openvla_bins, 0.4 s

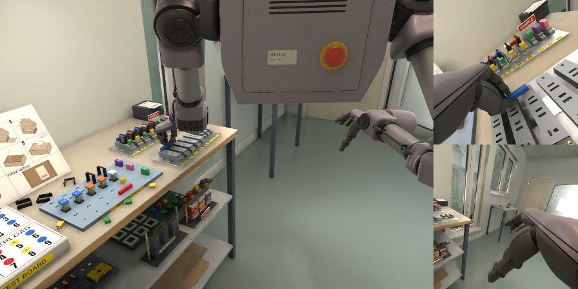R 407 -35 1058, -35 53 77, 18 -77 61, 96, tips 15 -12 123, 26 105 124, 5 106 125, -16 106 122, -40 102 103. L -209 -5 1404, -2 88 47, 87 25 -43, 4, tips 15 -38 124, 21 -57 125, 5 -57 125, -12 -43 56, -28 -40 50. Base. Camera 655, -3 -90 -44

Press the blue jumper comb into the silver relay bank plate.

128 128 128 128 128 128 255 128 128 128 128 128 128 128 128 128 128 128 128 128 128 128 127 118 127 128 128 128 17 126 146 134 129 118 131 128 119 131 128 128 128 128 128 128 128 128 128
